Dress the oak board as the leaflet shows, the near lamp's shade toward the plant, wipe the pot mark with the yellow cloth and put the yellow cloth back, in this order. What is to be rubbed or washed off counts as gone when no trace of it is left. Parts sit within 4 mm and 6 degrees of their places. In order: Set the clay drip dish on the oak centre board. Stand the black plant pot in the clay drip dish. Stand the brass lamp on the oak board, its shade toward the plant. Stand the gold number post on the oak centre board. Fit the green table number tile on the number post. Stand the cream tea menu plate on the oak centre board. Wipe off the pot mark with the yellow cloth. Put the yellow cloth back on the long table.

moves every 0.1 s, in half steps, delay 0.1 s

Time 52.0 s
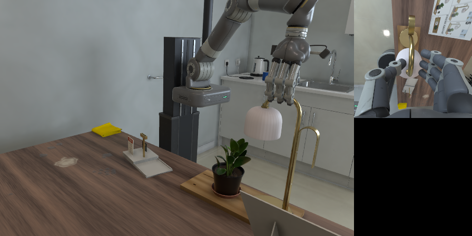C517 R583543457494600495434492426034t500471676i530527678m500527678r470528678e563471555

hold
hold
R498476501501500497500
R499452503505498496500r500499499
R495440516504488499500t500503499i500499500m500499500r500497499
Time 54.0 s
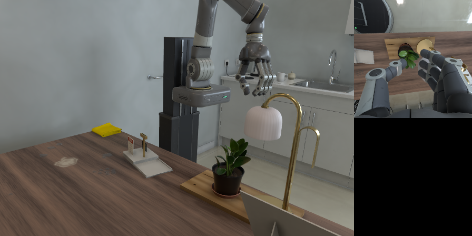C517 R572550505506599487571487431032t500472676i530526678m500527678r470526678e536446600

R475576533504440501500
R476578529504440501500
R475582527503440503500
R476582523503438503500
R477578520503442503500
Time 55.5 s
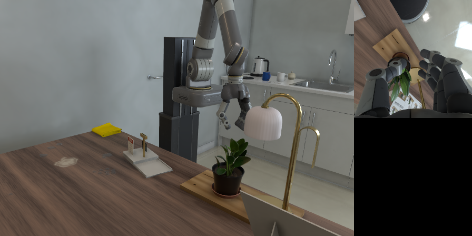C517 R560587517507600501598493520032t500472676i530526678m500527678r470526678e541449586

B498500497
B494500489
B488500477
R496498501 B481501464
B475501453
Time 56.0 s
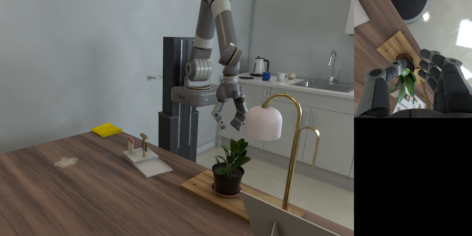C517 R553587518507600501599493516032t500472676i530526678m500527678r470526678e538449587

B470502445
R498500501 B466502437
B462502431
B460503428
B459503424
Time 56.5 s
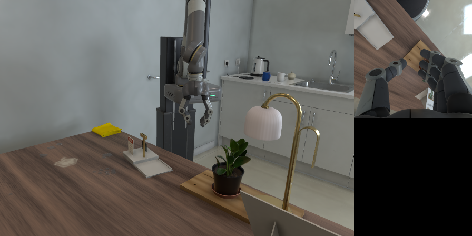C517 R517587529507600499599493492032t500472676i530526678m500527678r470526678e520449599

R500500500500502500500 B460503426
B461503428
B463503432
B465502438
B469502446
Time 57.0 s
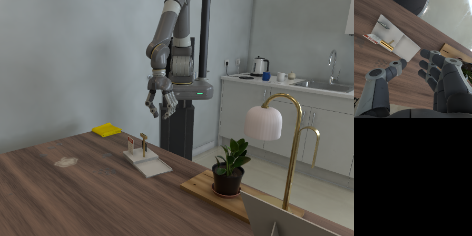C517 R479587552507600497593493464032t500472676i530526678m500527678r470526678e501449618

B475502454
R501500498 B481501465
B487501477
R503500499 B493501488
R504500498500498500500
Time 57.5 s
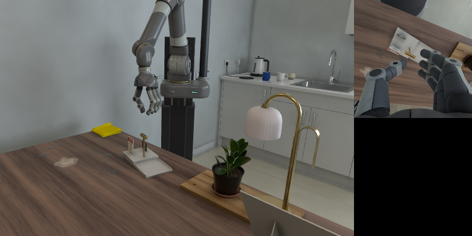C517 R463587568506600496587493451032t500472676i530526678m500527678r470526678e493449632

hold
hold
hold
hold
hold
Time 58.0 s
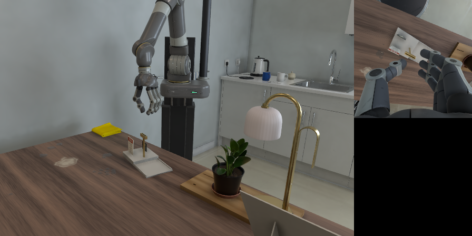C517 R464587568506600496587493452032t500472676i530526678m500527678r470526678e493449633

R500502500500498500500
R498508499500488500500
R496518495500476500500
R494528491500462500500
R495536490500450500500
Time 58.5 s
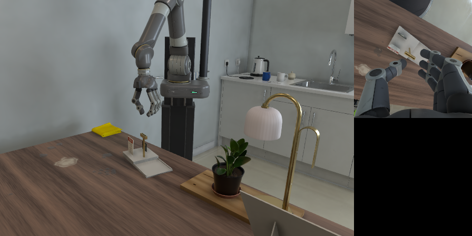C517 R463590567507600497593493464032t500472676i530526678m500527678r470526678e492450631

R493542489500444500500
R493544489500440500500
R491544488500440500500
R491544488499440502500
R493542489499444502500
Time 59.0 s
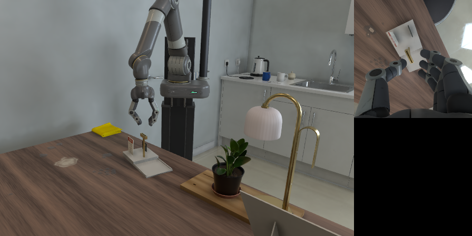C517 R461602564507600502598493518032t500472676i530526678m500527678r470526678e485455620

R495538492500448500500
R495528492498462499500
R496518495497474501500
R498508499
R500502500500498500500
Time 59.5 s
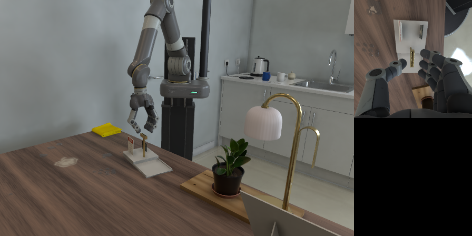C517 R459610562506600504584493554032t500472676i530526678m500527678r470526678e479461613

hold
R500500500500500500500
hold
hold
R501516498
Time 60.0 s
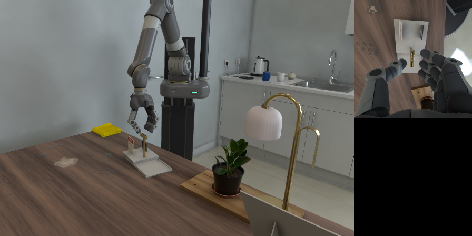C517 R459610562506600504584493554032t500472676i530526678m500527678r470526678e478461612

R501532498t500504500i500495500m500496500r500496500
R501540498m500495500r500495500
R499534497t500505500i500494500m500495500r500495500
R500520500t500504500i500496500m500495500r500495500
Rt500502499i500498499m500498499r500499499
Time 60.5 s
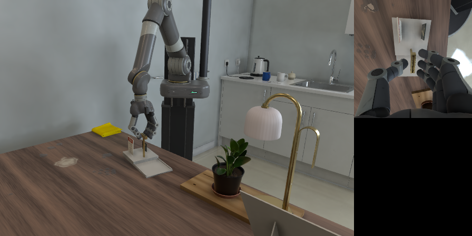C517 R460618562506600504584493554023t500476676i530521678m500522678r470522678e476465607

Rt500510496i500494498m500494498r500494498
Rt500504500i500495500m500495500r500495500
Rm500497501r500497501
Rt500500502i500497501m500497501r500498501
Rt500502501i500495500m500496500r500496500
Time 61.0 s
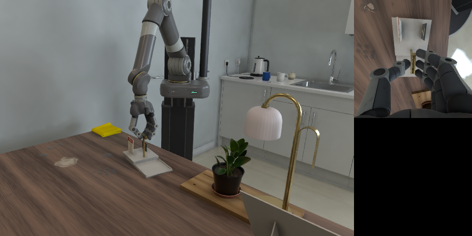C517 R460618562506600504584493554012t500481675i530515678m500516678r470516678e476465607

Rt500503501i500495500m500495500r500495500
Rt500499500i500495500m500495500r500495500
Rt500506498i500497499m500497499r500498499
Rt500517492i500492496m500493496r500493496
Rt500527487i500488494m500489495r500489495
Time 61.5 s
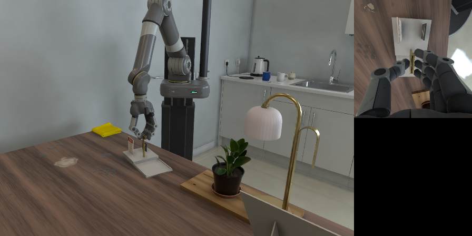C517 R460618562506600504584493554009t500481676i530512679m500513678r470513678e476465607

Rt500527487i500487494m500488495r500488495
Ri500486494m500487494r500487495
hold
Rm500486494
hold
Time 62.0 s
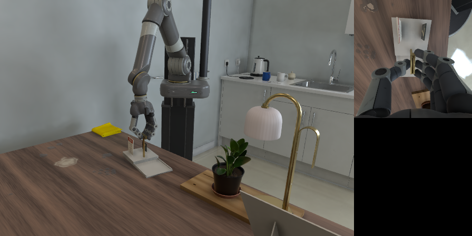C517 R460619562506600504584493554006t500484675i530511678m500513678r470513678e476465607

hold
R500484500
R501470498
R506466494500498500500
R514466485
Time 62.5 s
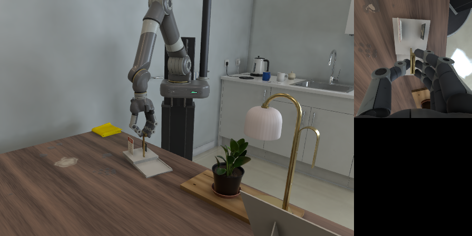C517 R460614562506600504584493554006t500484675i530511678m500513678r470513678e477464609

R534472464500496500500
R552478445500494500500
R566486430500494500500
R573492423500492500500
R576494422498492499500
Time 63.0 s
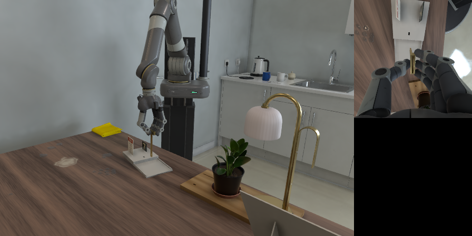C517 R473608548506600504581493558006t500484675i530511678m500513678r470513678e483463608

R576494422498492499500
R574496421498492499500
R574498421498490499500
R576500422498490499500
R576500422498490499500
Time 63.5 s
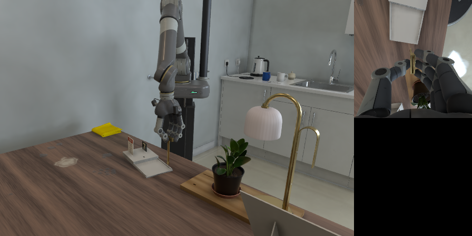C517 R494607526506600504576493565006t500484675i530511678m500513678r470513678e490469597

R576504422500490500500
R575510424500492500500
R573516427499492502500e543552453
R566518435499492502500e542552458
R549516450500494500500e529544468
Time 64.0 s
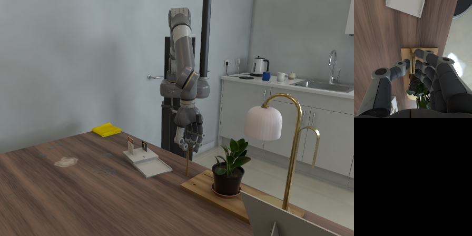C517 R514610506505600505570493571006t500484675i530511678m500513678r470513678e500482583

R532512468498496499500
R514506485
hold
hold
hold
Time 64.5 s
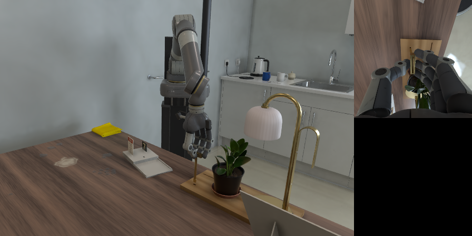C517 R521613500505600505568493573006t500484675i530511678m500513678r470513678e505490578

hold
hold
R501498498501502498500
R503498495501506498500
R502500497501506498500
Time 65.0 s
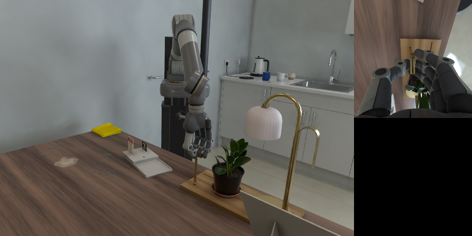C517 R521612499506600505569492572006t500484675i530511678m500513678r470513678e505490578

hold
R500498500
hold
hold
hold
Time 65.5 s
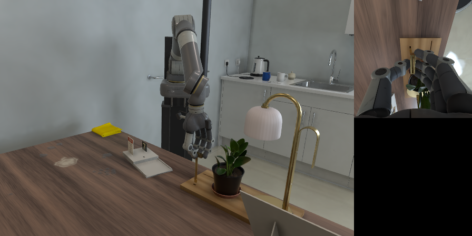C517 R521612499507600506571491570006t500484675i530511678m500513678r470513678e505490578

R499500502497500498500
R499500502496500495500
hold
R500498500
hold
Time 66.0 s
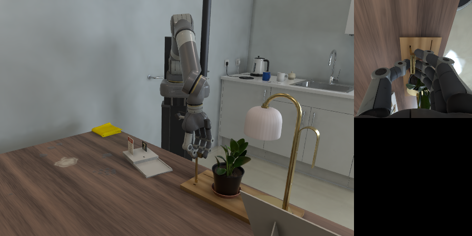C517 R521612499509600504570491570006t500484675i530511678m500513678r470513678e503489578

hold
hold
R500502500498500499500
R500506500
R499506502498500496500
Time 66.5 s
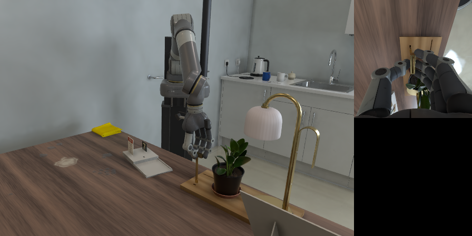C517 R521613499509600503570491571006t500484675i530511678m500513678r470513678e503489578

R499506502498500496500
R499506502498500496500
R502508501
R500508500
R500506500
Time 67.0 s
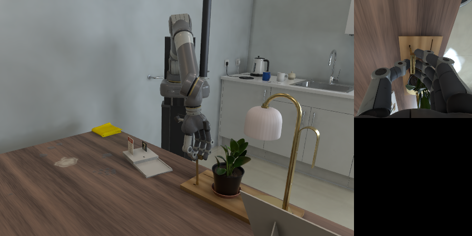C517 R521615499512599502570490571006t500484675i530511678m500513678r470513678e501490578

hold
R499502502
R499504502
R500500500 B500500500
hold
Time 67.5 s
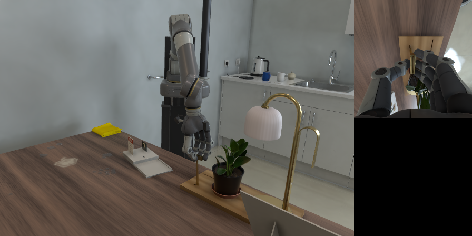C517 R521616499512599501570491571006t500484675i530511678m500513678r470513678e501490578

hold
hold
hold
hold
R500488500
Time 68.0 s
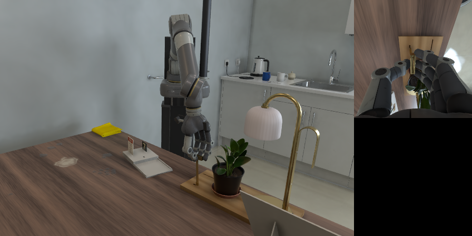C517 R521616499512599502570491571006t500484675i530511678m500513678r470513678e501490578

R502480501
R500482500
R500494500
hold
hold
